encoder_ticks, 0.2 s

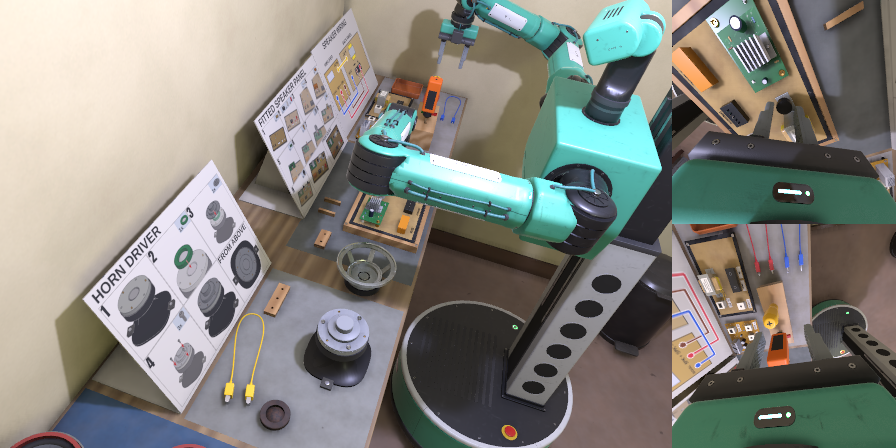R joints 122 92 -100 116 -81 110 -66, 403 -521 256, -1 0 -100, -100 -2 1, 58. L joints 96 11 -105 104 92 -75 143, 479 -53 69, 1 0 -100, 78 -63 0, 30. Torso joints 559. Base. Camera 371 1124 950, 14 -73 -67, -95 -29 12
3433,3092,906,3362,1125,3296,1303,58,3138,2172,852,3228,3091,1194,3674,30,559,0,0,2048

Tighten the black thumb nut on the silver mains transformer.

3431,3093,904,3364,1123,3293,1302,58,3128,2166,834,3221,3080,1209,3732,30,561,0,0,2048
